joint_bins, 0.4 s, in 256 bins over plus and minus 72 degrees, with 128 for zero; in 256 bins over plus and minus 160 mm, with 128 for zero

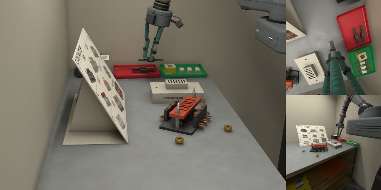R joints 50 -40 38 119 2 13 -42, 545 -183 971, 20 -2 -98, 39 -92 10, 21. Torso joints 878. Base. Camera 722 1446 1427, -9 -93 -36, -100 9 1

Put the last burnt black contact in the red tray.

144 129 147 100 139 141 85 29 128 128 128 128
